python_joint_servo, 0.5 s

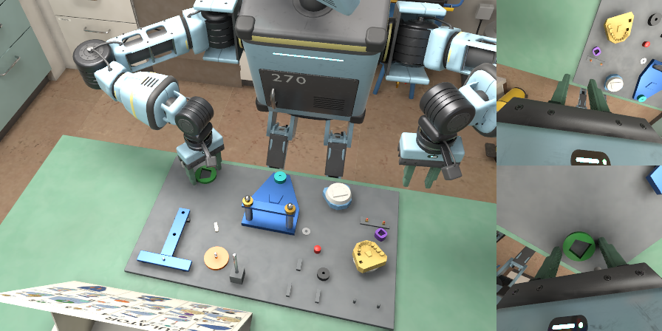R joints 109 58 -96 134 -97 85 25, 358 -231 924, 0 0 -100, 78 -63 0, 70. L joints 137 60 -97 119 -73 96 -115, 410 277 1083, 0 0 -100, 10 -100 0, 34. Torso joints 441. Base. Camera 1042 96 1843, -61 -18 -77, -23 97 -5
right.servo_j([1.909, 1.018, -1.669, 2.330, -1.695, 1.486, 0.432])
right.gripper.move(0.070)
left.servo_j([2.383, 1.045, -1.697, 2.079, -1.274, 1.676, -2.009])
left.gripper.move(0.034)
torso.move(0.441)
base.move(0.000, 0.000, 0.000)

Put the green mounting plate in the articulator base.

right.servo_j([1.916, 1.013, -1.662, 2.330, -1.684, 1.493, 0.444])
right.gripper.move(0.051)
